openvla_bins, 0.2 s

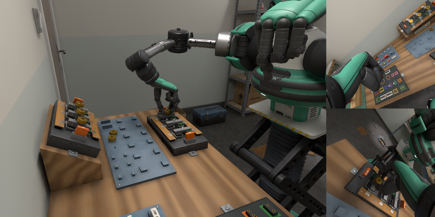R 15 4 819, 8 97 25, 89 -19 43, 18, tips 15 30 124, 24 63 125, 6 63 125, -10 44 56, -22 42 51. L 181 -59 360, 0 93 38, 93 -14 35, 0, tips 21 -44 81, 17 -48 125, 6 -43 74, -10 -40 66, -22 -38 60. Base. Camera 387, 0 -93 -38

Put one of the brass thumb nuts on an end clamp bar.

128 128 128 129 208 161 9 128 128 128 128 128 128 128 128 128 128 128 128 128 128 128 128 128 128 128 128 128 0 128 128 128 128 128 128 128 128 128 128 128 128 128 128 128 128 128 128
